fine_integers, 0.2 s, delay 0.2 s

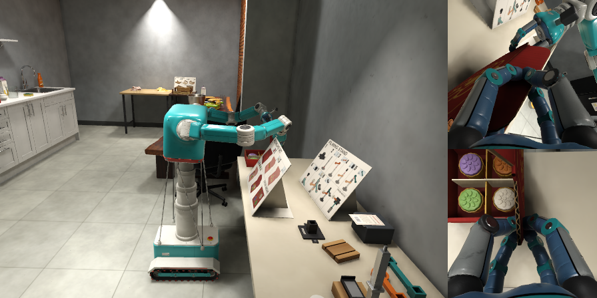R 585 -94 174, 2 62 -79, 68 -59 -44, 2, tips 0 -8 122, 6 0 122, 0 7 123, -8 0 123. L 566 44 262, 21 -91 -34, 18 -31 93, 1, tips 0 7 123, 7 0 122, 0 -8 123, -7 0 122. Base. Camera 180 -1750 700, 4 95 -32, 100 -3 3
58467,-9437,17435,-23383,-9055,-3413,180,0,-820,12165,608,0,12248,0,700,12251,-767,0,12272,56555,4356,26204,18966,3222,802,97,0,657,12309,693,0,12237,0,-779,12288,-733,0,12226,0,0,0

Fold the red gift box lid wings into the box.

58510,-9592,17480,-23393,-8983,-3353,0,0,1306,10547,-2593,200,9348,0,-2513,9346,2533,200,9272,55693,4443,25388,18332,1060,3604,0,0,-1904,10322,-2459,0,9376,0,2581,9308,2364,100,9428,-7,0,0
